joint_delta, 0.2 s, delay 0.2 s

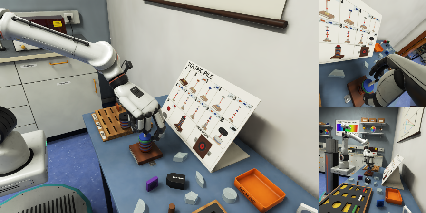R joints 21 -2 112 -42 47 38, 552 -252 108, 0 -1 -100, 59 -81 1, 62, tips 21 25 177, 34 108 178, 9 108 178, -14 57 94, -30 55 84. Torso joints 350. Camera 326 -806 576, 39 76 -52, 90 -45 2

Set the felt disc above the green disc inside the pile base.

R499504512494484518488t500506500i500494500m500494500r500500499l500500500
